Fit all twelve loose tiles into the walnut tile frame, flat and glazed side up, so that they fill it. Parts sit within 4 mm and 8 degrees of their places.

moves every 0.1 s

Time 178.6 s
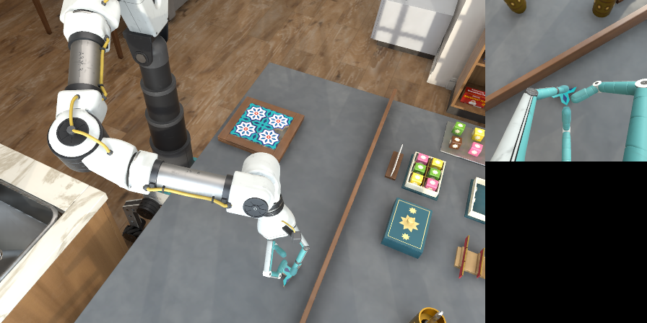C551 R530732354528591469404527493008t500500700i513508646m486508646e422646387

R500512501
R499506501
hold
hold
hold
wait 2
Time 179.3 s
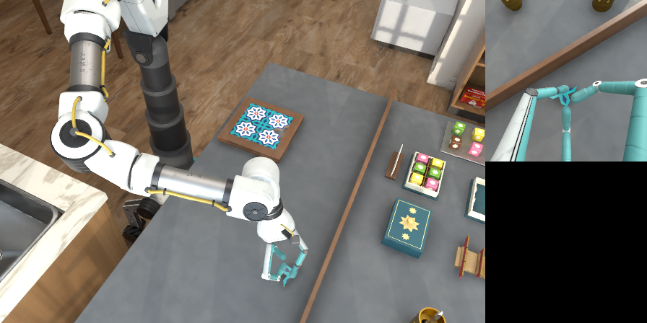C551 R530735354528591469404528494008t500500700i513508646m486508646e423647387

hold
R500498502
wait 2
R504498501
R507498500
R507501500
R504504500
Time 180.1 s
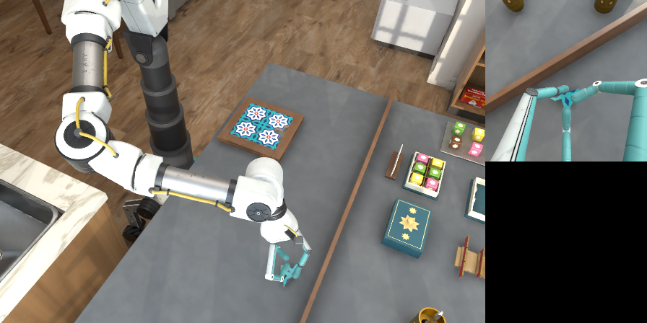C551 R532735354528591469404528494008t500500700i513508646m486508646e424648388

R501509501
R500511501
R500512502
R499510502
R494506503
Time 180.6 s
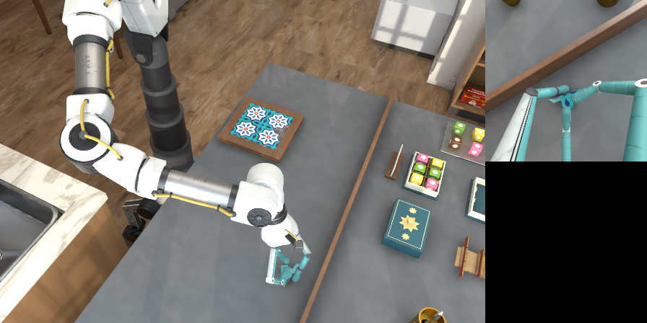C551 R532739354528591469404528494008t500500700i513508646m486508646e425650389

R489502504
R484500505
R481499506
R481498506
R483498506
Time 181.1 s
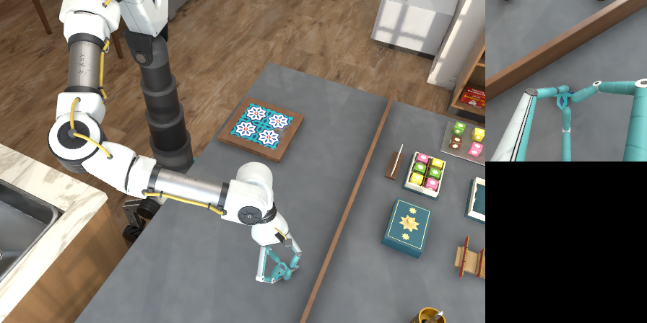C551 R526740355528591468404528494008t500500700i513508646m486508646e421648388

R489497504
R495495503
R499490502
R501485501
R501481501
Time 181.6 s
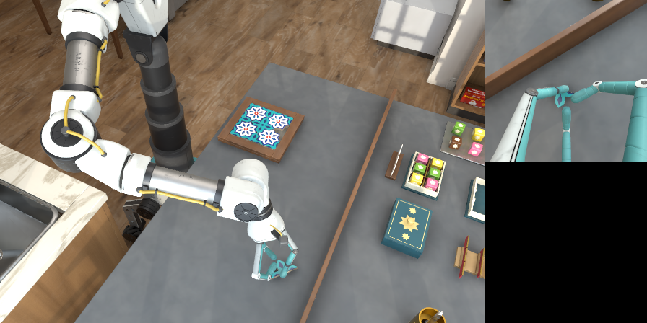C551 R524737356528591468404528494008t500500700i513508646m486508646e418646387

R500482501
R500486501
hold
hold
hold
hold
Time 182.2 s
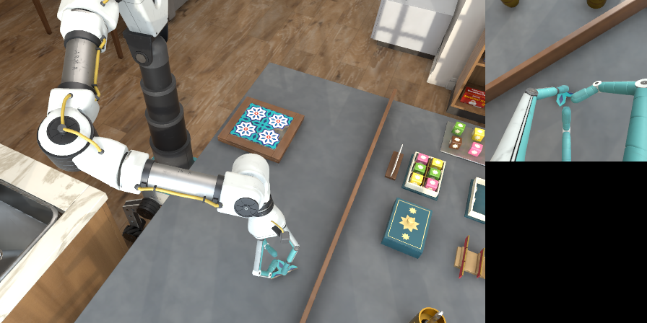C551 R524734356528591469404528494008t500500700i513508646m486508646e418644386

R499492502
R499485502
R499479502
R499479502
R499484502
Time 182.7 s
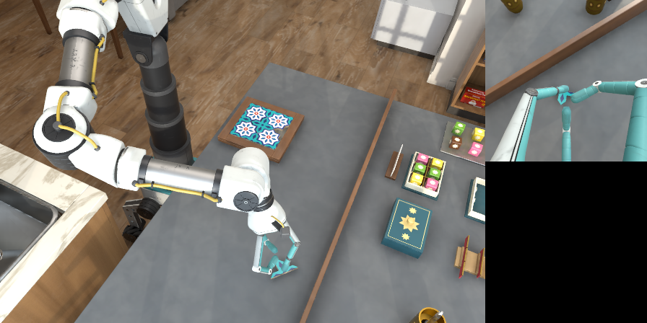C551 R524728356528591468404528494008t500500700i513508646m486508646e417642386

hold
R500495501
hold
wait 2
Rt500495502i502501505m498501505
Rt500472507i513507528m487507528
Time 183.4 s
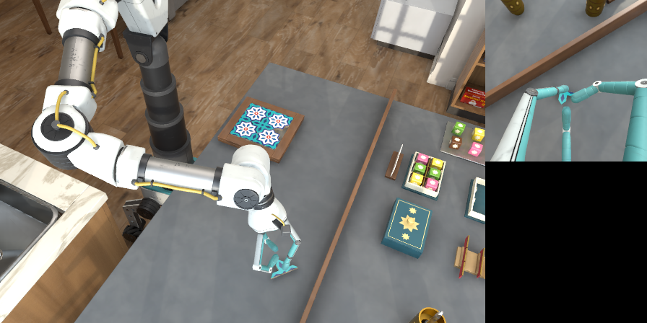C551 R524727356528591469404528494010t500499700i514508647m486509648e417642386

Rt500442507i539522548m461522548
Rt500435502i555532543m445531543
Rt500439493i546526521m455526521
Rt500462492i522513505
Ri512507499m488507499
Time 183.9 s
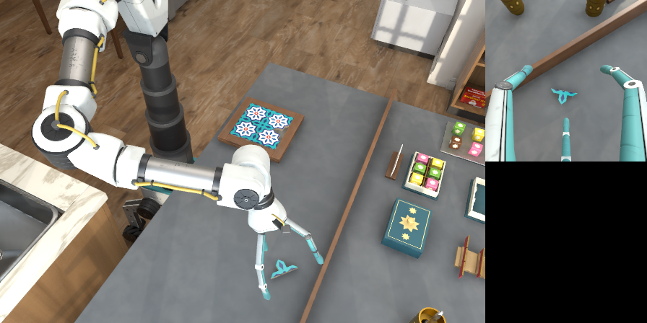C551 R524727356528591469404528494166t500409701i576544700m424544700e417642386

Ri507504499
hold
R499492501t500505500i494496500m506496500
R499480502t500511500i489494500m510494500
R499474502t500511500i490494500m510494500
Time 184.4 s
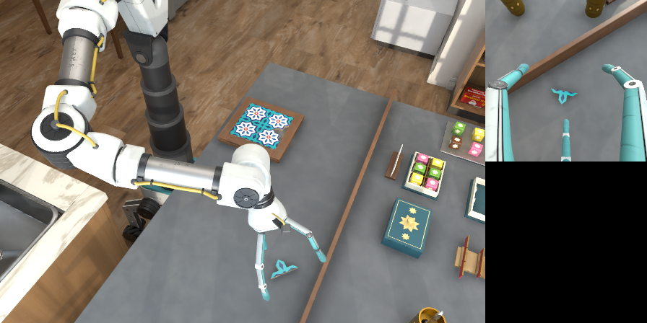C551 R524725356528591469404528494163t500410700i576543700m424543700e416641385

R499476502t500511500i490495500m510495500
R500483502500499501500t500511500i490494500m510495500
R500489501500497502500t500511500i490494500m510494500
R501492502500496503500t500511500i490494500m510494500
R500493502500494503500t500511500i490494500m510494500
